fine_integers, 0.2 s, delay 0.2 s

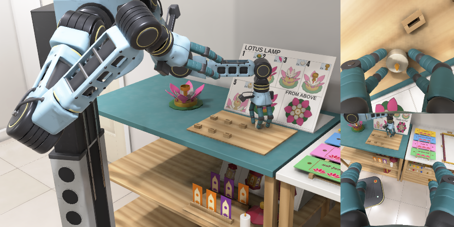R 344 -274 459, 25 78 -57, 96 -27 5, 112, tips 19 -66 131, 19 66 131, -19 66 131, -19 -66 131. L 474 397 30, 0 0 -100, -46 89 0, 33, tips 19 25 131, 19 -25 131, -19 -25 131, -19 25 131. Base. Camera 543 -1198 739, -24 89 -38, 97 24 -6
34352,-27361,45895,-18899,-14797,-10302,11170,1858,-6586,13115,1857,6572,13120,-1857,6572,13120,-1857,-6571,13121,47415,39663,3031,7362,-30534,-19,3333,1873,2502,13129,1857,-2451,13120,-1857,-2500,13102,-1857,2507,13099,0,0,0

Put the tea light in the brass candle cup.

34360,-27367,45891,-18900,-14790,-10290,11170,1858,-6583,13116,1857,6567,13123,-1857,6567,13123,-1857,-6567,13123,47452,39702,2961,7368,-30542,-25,2134,1873,1879,12931,1857,-1562,12923,-1857,-1610,12905,-1857,1612,12899,6,-8,-1
